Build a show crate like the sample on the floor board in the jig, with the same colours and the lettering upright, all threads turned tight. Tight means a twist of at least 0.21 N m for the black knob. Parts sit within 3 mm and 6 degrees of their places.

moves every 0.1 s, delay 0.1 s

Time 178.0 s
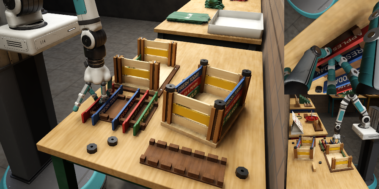C531 R460630462500600500594500465007t500488647i611464631m507509648r493509648l388463629e433470477

R499490500t500505497i501500499m496495496r504495497l500500501
R499480500t500514491i499500501m491488491r508489491l503501503
R499464500t500523484i496501503m486483486r512484485l506502505
R499451501t500524484i494502505m486482486r512484485l506502505
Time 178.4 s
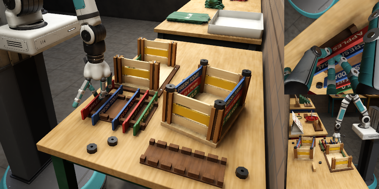C531 R460621462500600500594500465004t500489646i609464633m506507646r494507647l390464631e426465481

R500446505i493502506l506502505
R502447509t500522485i494502505l506502505
R506450516i494502505l506502505
R509454524m488482485l506502504
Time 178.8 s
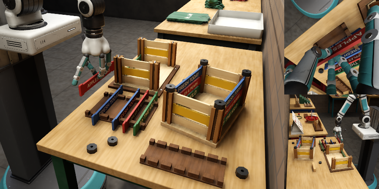C531 R462598466501600500594499465004t500489646i602467638m506507647r494507646l397466637e405455494

R513464534500501500500l506502504
R516474542l506502504
R518486547l507502504
R519494549
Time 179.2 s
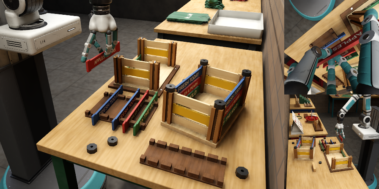C531 R468586484500600499593499464003t500489646i600467640m506507646r494507646l404469642e396453501

R520499550
R520500551502501500500r512484487l504502502
R519501551
R519501550
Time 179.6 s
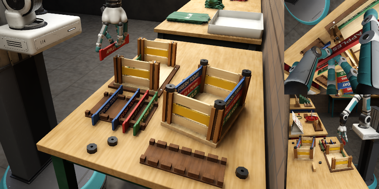C531 R477586506500600499593500463003t500489646i600468640m506507646r494507646l409471644e402454504

R519502550
R520503550
R519504549
R517506544501501500500
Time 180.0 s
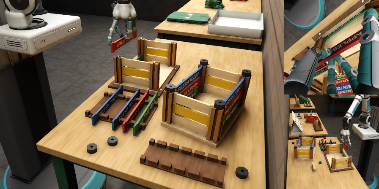C531 R485587528500600499593500463003t500489646i600468640m506507646r494507647l410471645e411456509

R512507532m488481485r512485487l501500501
R506508518
R502505507
hold
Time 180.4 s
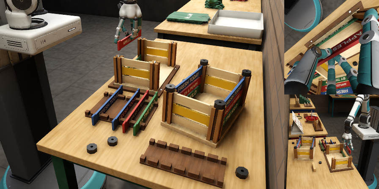C531 R489590538500600500593500462003t500489646i600468640m506507646r494507646l410471645e417459513

hold
Rl499500499
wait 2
Rm488480485l501500500
hold
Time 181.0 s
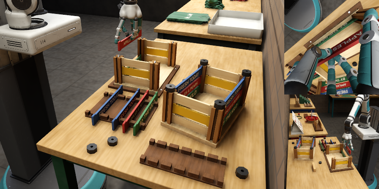C531 R489590538500600500593500462003t500489646i600468640m506507646r494507646l410471645e417459513

hold
R499505500503500499500
R500509499505499498500
R500509498504499498500
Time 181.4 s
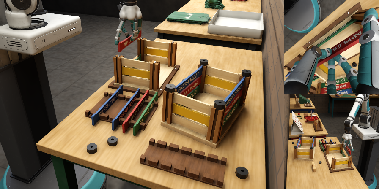C531 R489592538501600504593500463003t500489646i600468640m506507647r494507646l411471645e418459513

R499506499502500499500
R498504500
R498503499m488480484r511485488
R498503498
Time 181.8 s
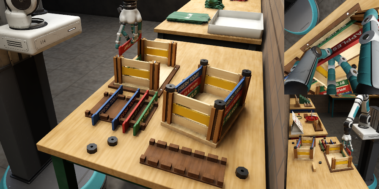C531 R489595538502600506593500463003t500489646i600468640m506507647r494507646l411471645e419459513

R499502498
R499502499
R499503500499500500500
R499504500498500501500
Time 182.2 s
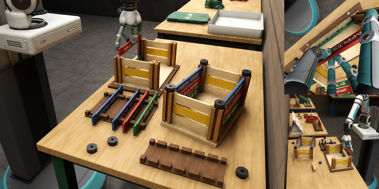C531 R489596538502600505593500463003t500489646i600468640m506507647r494507647l411471645e420460513

R500504501498500501500t499522485m488479483
R499503501
hold
R499499499
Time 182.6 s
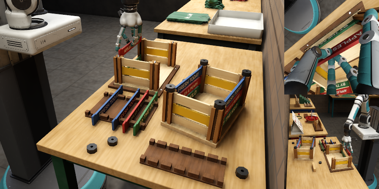C531 R489598538501600503593500463003t500489646i600468640m506507646r494507646l411471645e422461514

hold
hold
R499503499
R499508499t499522485r511486489
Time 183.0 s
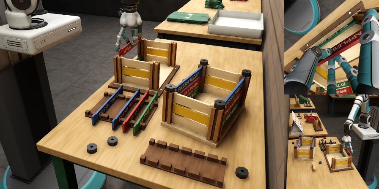C531 R489599538501600503593500463003t500489646i600468640m506507646r494507646l411471645e423461514

R499515499
R498519500
R499521500
R499521499
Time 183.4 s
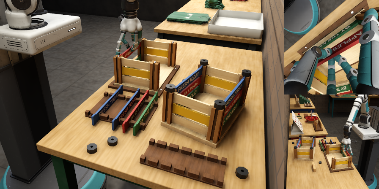C531 R489607538501600503593501463003t500489646i600468640m505507646r494507647l411471645e428464516

R499521499
R499520500
R499513500
R499506500t499522485m489478483
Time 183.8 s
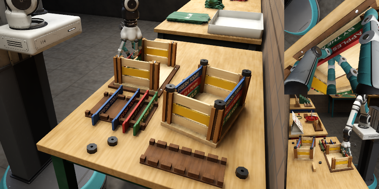C531 R489615538501600503593501463003t500489646i600468640m506507646r494507647l411471645e434468518

R499502499
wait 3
Rt500512493m494488492r505493495
Rt500499500m500499500r500499500
Rm500501500r500501500
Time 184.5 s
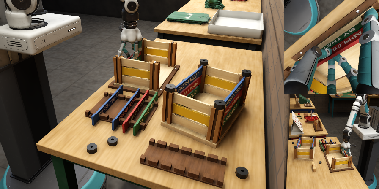C531 R489616538501600503593500463005t500488647i600468640m506507647r494508647l411471645e435468518

Rm500501500r500501500
Rt500500499m500500499r500501499
Rm501500499r500501499
Rt500495499i501500499m503504499r498504499l498499499
Rt500493500i507498495m505507499r497505500l488496494
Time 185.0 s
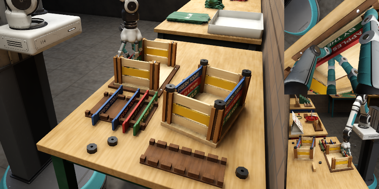C531 R489616538501600503593500463010t500486646i599468640m508509646r492510646l411471645e435468518

Rl487496492
Rt500498501i509497493m502504501l487496492
Rt500501500i507498494m500501501l488496491
Rt500502500l488496491
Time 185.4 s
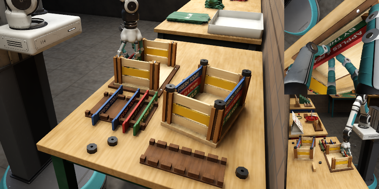C531 R489616538501600503593500463021t500481647i608465633m511515647r490514647l396466637e435468518

Ri504499496
hold
hold
R498491500l499500499
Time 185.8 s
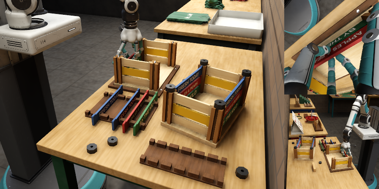C531 R489616538501600503593500463020t500482646i609465633m511515647r490514647l388464630e435468518

R498480500
R499466499
R498458496499500500500
R494462482l498499498
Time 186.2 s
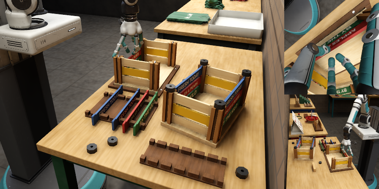C531 R489601537501600503593500463020t500482646i609465633m511515647r490514647l389464631e425462515

R491473466
R489484456
R487491452l500500499
R487495450499499501500
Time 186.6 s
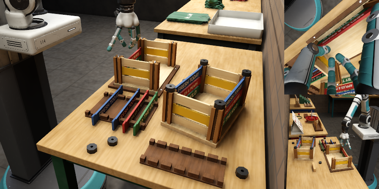C531 R484594517501600503593500463020t500482646i609465633m511515647r490514647l388464630e415457507

R487497450
R487499450
R487500449l499500500
R487500449498500500500l500500501
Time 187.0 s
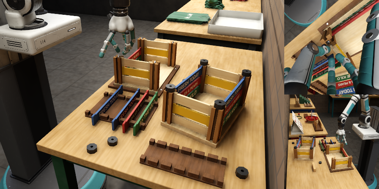C531 R479594495500600503593501464020t500482646i609465633m511515647r490514647l387463628e411456501

R487500450l500500501
R488502450
R488506451499499500500
R489516455
